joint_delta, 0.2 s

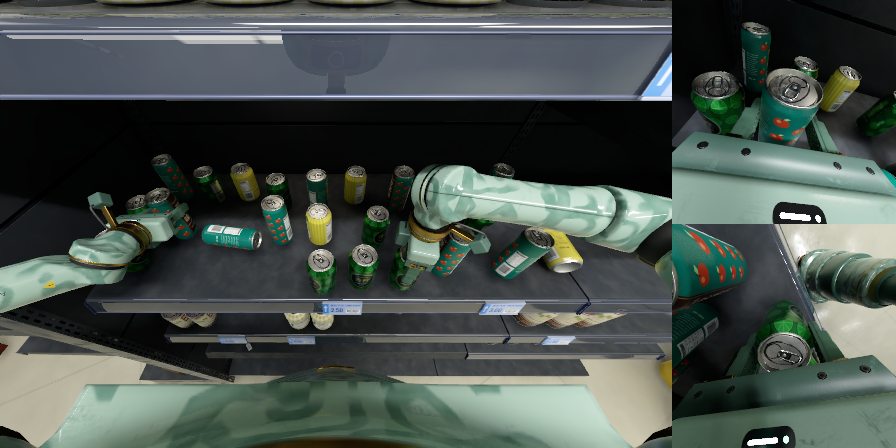R joints 73 44 -84 124 112 -111 41, 338 -159 94, 1 0 -100, -96 26 -1, 65. L joints 30 81 -63 115 -11 -43 117, 486 424 111, 94 5 -34, 6 -100 1, 57. Torso joints 691. Base. Head 0 50. Camera 89 0 524, 64 0 -77, 0 -100 0

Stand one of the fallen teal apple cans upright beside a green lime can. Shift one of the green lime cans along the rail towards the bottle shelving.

R497500499501496501500490 L496499500499492499507490 B500500500 E499500
